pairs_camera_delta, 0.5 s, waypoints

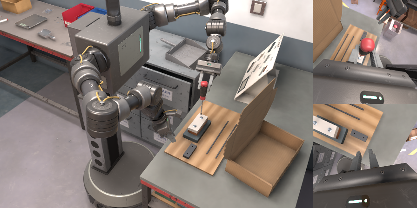R 69 143 1301, 43 66 62, 7 65 -75, 22. L 218 -74 1379, -24 97 -5, -94 -22 27, 32. Base. Camera 1114, 0 -75 -66

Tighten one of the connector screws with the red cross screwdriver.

R: position x=+0 y=+0 z=+0 | L: position x=-3 y=-2 z=+1 rotation rx=+0.0 ry=-16.6 rz=-15.2 grip=-12 | base forward=+0 left=+0 turn_left=+0.0
